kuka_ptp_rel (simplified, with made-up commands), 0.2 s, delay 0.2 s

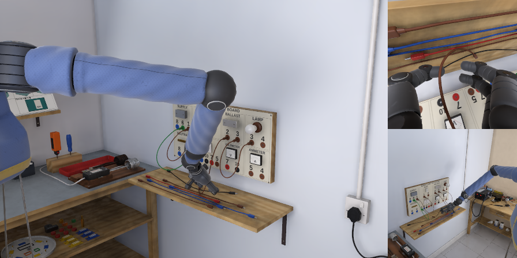R joints 77 67 -118 97 -7 -30 45, 835 -560 876, 70 -6 -71, 41 85 34, 31, tips 0 -27 158, 15 26 160, -15 26 160. Torso joints 882. Base. Camera -831 -1059 1577, 92 31 -24, 32 -95 -1

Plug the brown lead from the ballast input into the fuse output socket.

PTP_REL {A1 0.71, A2 1.88, A3 0.56, A4 2.68, A5 -1.13, A6 -0.94, A7 -0.36}
GRIP(30.6)
